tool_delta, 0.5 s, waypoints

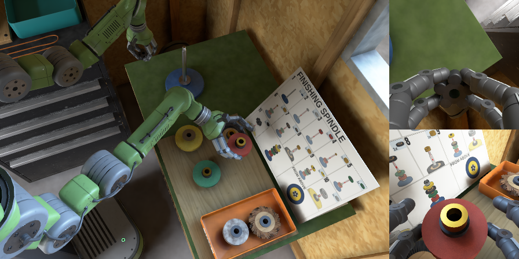R 168 946 417, 80 50 -34, -39 0 -92, 93, tips 18 -54 147, 18 55 146, -18 45 147, -18 -44 147. L -186 998 823, 0 100 0, -95 0 32, 10, tips 18 13 146, 18 -13 146, -18 -22 147, -18 23 146. Base. Camera 1073, 2 90 44, 100 -2 0

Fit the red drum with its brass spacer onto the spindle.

R509398328557500467499t500500500i500500500m500483499r500517498 L500501500500500500490t500489495i501513494m501530486r501474490 B500500500
